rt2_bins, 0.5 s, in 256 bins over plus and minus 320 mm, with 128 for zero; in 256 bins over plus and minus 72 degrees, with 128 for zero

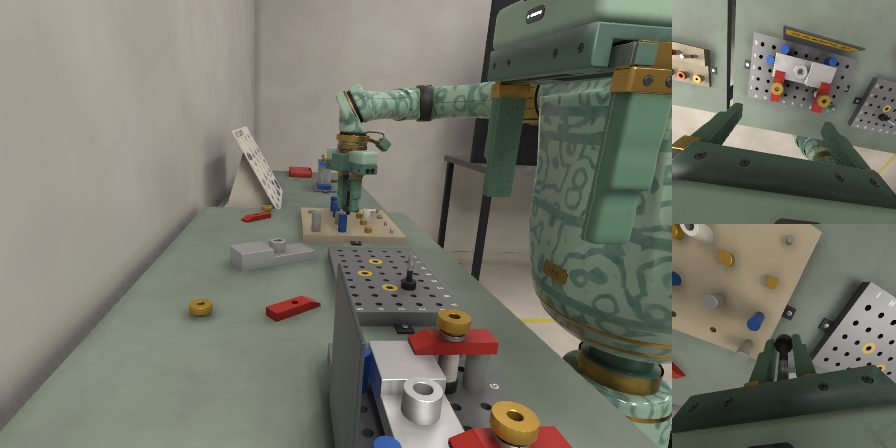R 454 -302 76, 1 0 -100, -63 78 0, 23. L 420 343 224, -1 -1 -100, 0 -100 1, 110. Base. Camera 582 597 269, -11 -96 -25, -99 10 6

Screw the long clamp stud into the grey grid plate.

0 110 178 125 127 128 174 255 128 128 128 128 128 128 0 128 128 128
